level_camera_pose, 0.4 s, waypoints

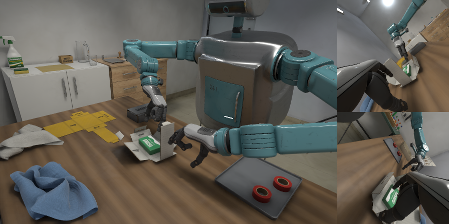R -48 346 672, -24 96 -17, 60 1 -80, 48, tips 16 4 125, 15 90 126, 6 44 74. L 51 340 485, -40 87 28, 71 49 -50, 51, tips 15 -2 124, 15 -92 125, 6 -44 74. Base. Camera 408, 1 40 91, 100 -3 0
R488586418476596483560501420048t500500500i500500500m500500500 L513585371460587528571549450051t500500500i500500500m500500500 B500500500

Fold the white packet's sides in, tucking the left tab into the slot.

R488589419476596483560501420048t500499500 L513585371460587528571549450052t500499500m500501500
